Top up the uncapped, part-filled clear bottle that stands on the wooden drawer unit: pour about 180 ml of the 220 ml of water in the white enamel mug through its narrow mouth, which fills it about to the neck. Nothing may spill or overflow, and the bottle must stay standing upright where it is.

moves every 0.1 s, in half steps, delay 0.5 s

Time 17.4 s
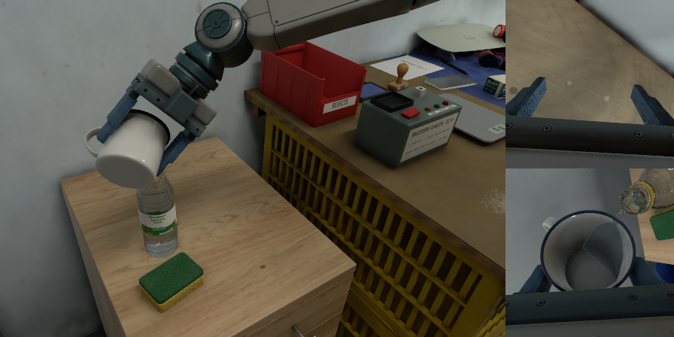C535 R458579367439571465570569518081e576506378 L559535129462589476416478549110e647529185

hold
hold
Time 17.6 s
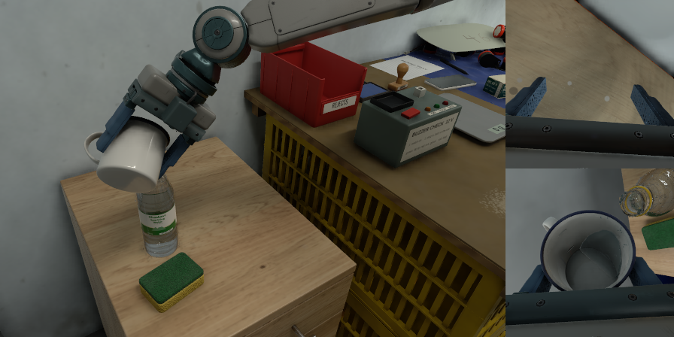C535 R459581366440576475570565528081e577507378 L559535129462589476416478549110e647529185

hold
hold
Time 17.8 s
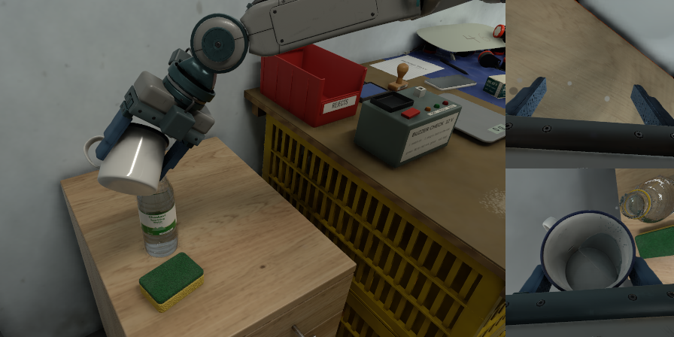C535 R458582366441579483571561534081e577508376 L559535129462589476416478549110e647529185

hold
hold
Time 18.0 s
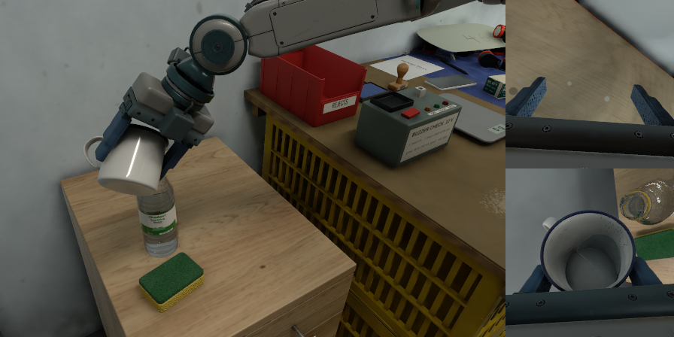C535 R458582366441579484571560535081e577508376 L558535129462589476416478549110e647529185

hold
hold
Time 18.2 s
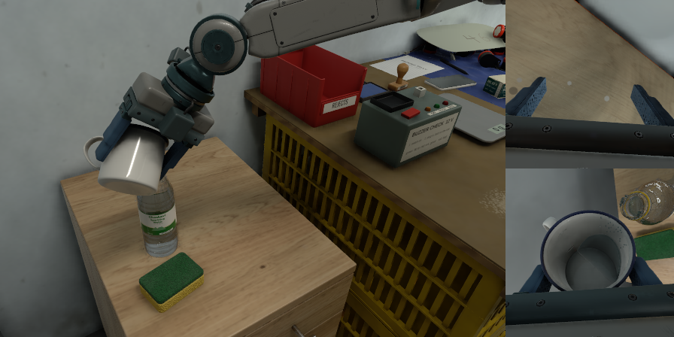C535 R458582366441579484571560535081e577508376 L559534129462589476416478549110e647529185

hold
hold
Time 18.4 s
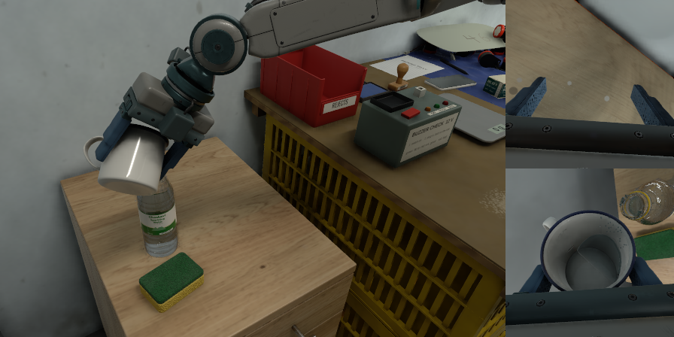C535 R458582366441579484571560535081e577508376 L559535129462589476416478549110e647529185

hold
hold
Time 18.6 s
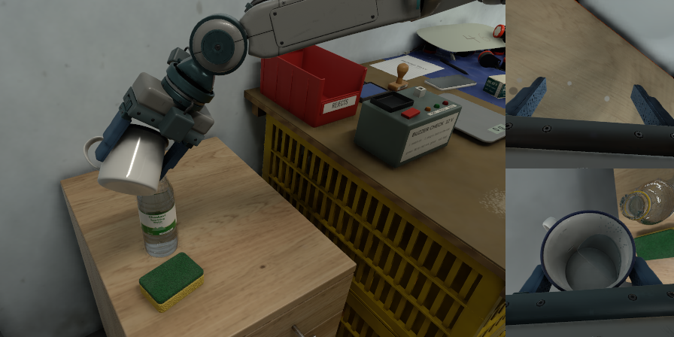C535 R458582366441579484571560535081e577508376 L559535129462589476416478549110e647529185

hold
hold
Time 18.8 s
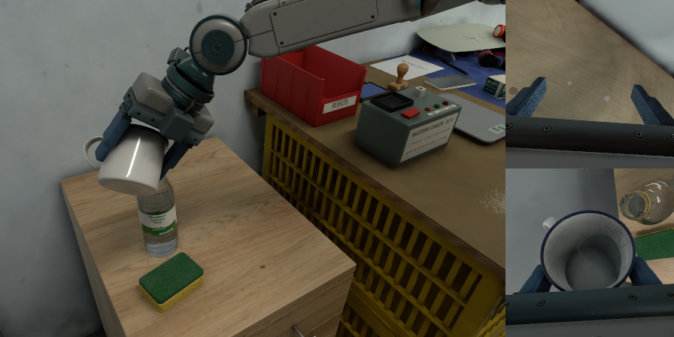C535 R458582366441579484571561535081e577508376 L559535129462589476416478549110e647529185

hold
hold
